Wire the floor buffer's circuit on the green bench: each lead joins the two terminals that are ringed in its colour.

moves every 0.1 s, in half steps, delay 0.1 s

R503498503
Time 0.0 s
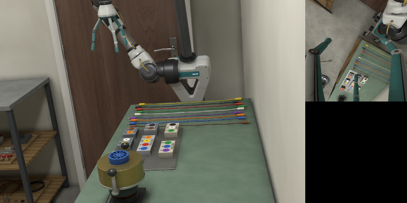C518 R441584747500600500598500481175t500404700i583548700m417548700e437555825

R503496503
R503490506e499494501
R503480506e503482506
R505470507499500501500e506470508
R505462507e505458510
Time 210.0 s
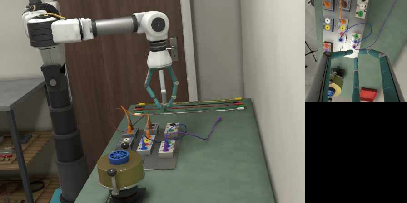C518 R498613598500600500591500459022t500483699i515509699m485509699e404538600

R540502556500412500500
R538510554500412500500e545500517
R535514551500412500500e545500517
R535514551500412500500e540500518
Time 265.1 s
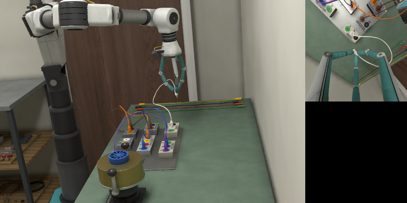C518 R508618657504600507490493599010t500485699i510505698m492504698e425528610

R397498440537562493500
R393498442536562490500
R390500442535560489500
R387500442533558484500
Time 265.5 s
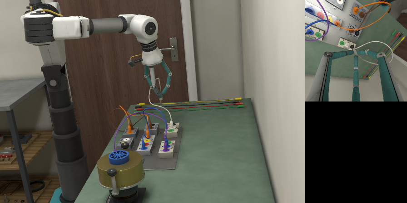C518 R492618647513596526526471592010t500485699i510505698m492504698e397536597

R383502441532556483500e282568503
R382502440529554480500
R379510440526552478500
R377526441523548478500e286562572
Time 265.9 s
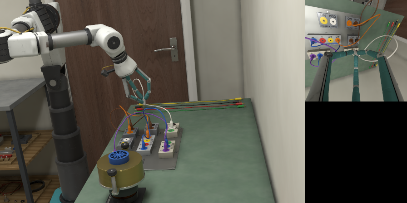C518 R475618637533587536550452572010t500485699i510505698m492504698e360547596

R390558448519540479500e321556579
R411590458516530482500e370544570
R444608473e430534544
R470608486505508494500
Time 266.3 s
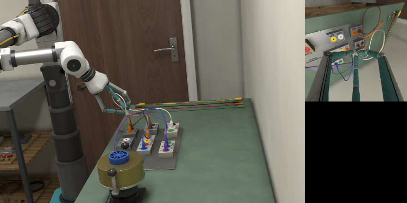C518 R458625628552577536558437551010t500485699i510505698m492504698e329556608

R490586496
R497562500
R499534501
R500514503
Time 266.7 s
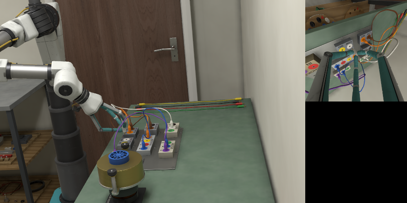C518 R454641626556575536558434548010t500485699i510505698m492504698e326559610

hold
hold
hold
hold
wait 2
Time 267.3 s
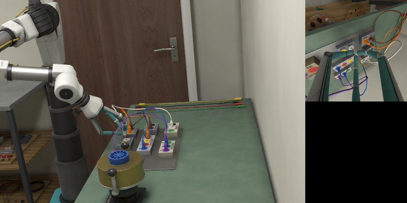C518 R454643626555575536558434548010t500485699i510505698m492504698e327559610

hold
R503498503
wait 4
R501504501
R503508500500500503500
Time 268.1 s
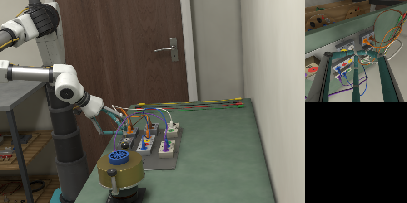C518 R454643626555575536558434548010t500485699i510505698m492504698e327558609

R506510500
R507508501
R506506503
R504504504
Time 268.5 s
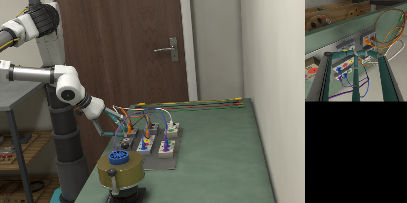C518 R455645625554576536559435548010t500485699i510505698m492504698e329558608

R502506504
R500506503
R499506501e501510501
R499506501
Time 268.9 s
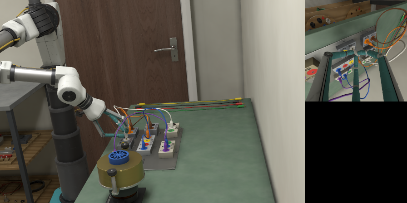C518 R455646626554576536559435548011t500485699i510506698m492505698e330558608

hold
hold
hold
R502502504
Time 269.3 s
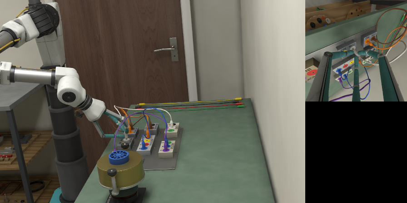C518 R455646625555576536559435548012t500485699i510507698m492506698e329559608

hold
R504502501500490503500
R504502496500480503500
R502502491500472500500
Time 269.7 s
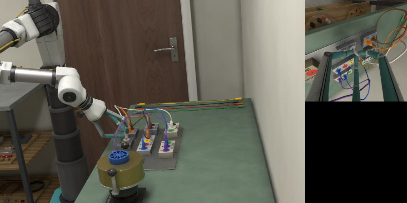C518 R456646626553576538558435549012t500485699i510507698m492506698e330559608

R500502494500470500500
R494502500500488500500
R492502509499510501500e488504508
R492504514499532501500
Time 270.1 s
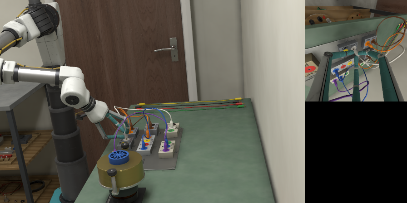C518 R455646625549576544551435556012t500485699i510508699m492505698e334559605

R492504517499544501500
R495504514500548500500
R498504511500542500500
R499504504500516500500
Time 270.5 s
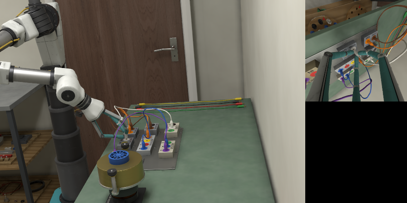C518 R455647625557576531563435542012t500485699i510508699m492506698e328558608

R501504499500486500500e523482483
R504504493501462501500
R507506493501456501500
R504504498501474501500
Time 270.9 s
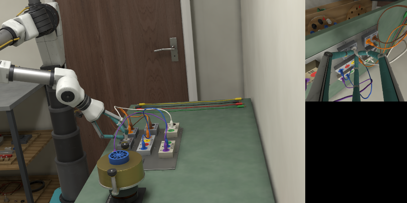C518 R455647625555576535560435547012t500485699i510509699m492506698e329556608

R500504506500496500500
R498500509500510500500
R498498509
R499498507500506500500
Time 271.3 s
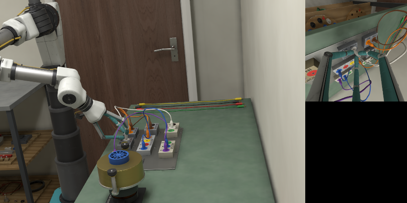C518 R455647625554576537558435549012t500485699i510508699m492506698e332554606

hold
hold
hold
R502496504491502516500t500502500i503500501m496501502e524486486
